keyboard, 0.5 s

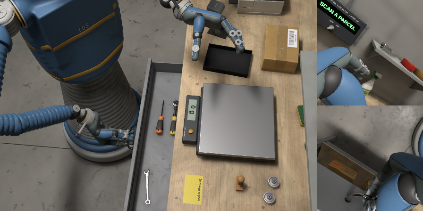R -245 1756 871, 98 18 -12, -18 98 2, 0, tips 27 65 197, 38 86 201, 7 84 199, -22 91 194. L 158 1284 1014, 17 32 -93, -99 4 -16, 154, tips 26 17 196, 37 -167 199, 7 -168 200, -22 -169 194. Camera 1809, -5 86 51, 100 6 0

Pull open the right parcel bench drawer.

R> a82 r1 w9 L> a1 r1
